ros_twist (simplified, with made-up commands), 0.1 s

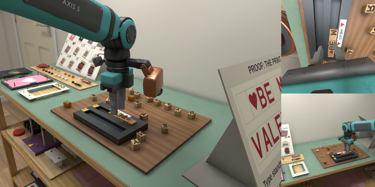R 698 -77 74, 0 0 -100, 100 -4 0, 33. Camera 192 -351 351, 86 34 -37, 38 -92 3

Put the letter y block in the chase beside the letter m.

twist: {linear: {x: -0.144, y: -0.179, z: -0.005}, angular: {x: -0.01, y: 0.03, z: 1.46}}
gripper: {position: 0.033}
